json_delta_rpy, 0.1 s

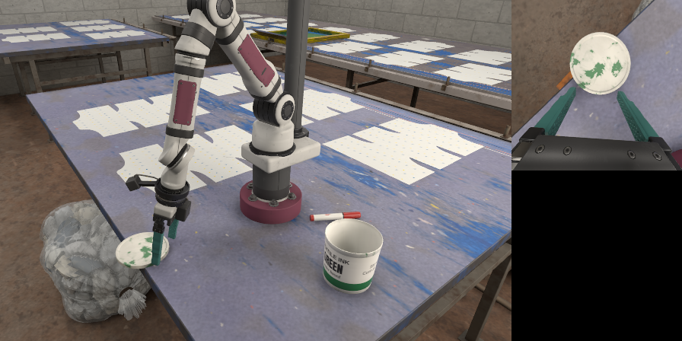R 17 -322 27, -17 -14 -98, -67 74 2, 80. Camera 671 -561 583, -70 53 -47, 60 80 1

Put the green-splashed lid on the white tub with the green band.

{"arm": {"position": {"x": 1.0, "y": -8.2, "z": 7.7}, "rotation": {"roll": 1.8, "pitch": 2.7, "yaw": 0.9}}}
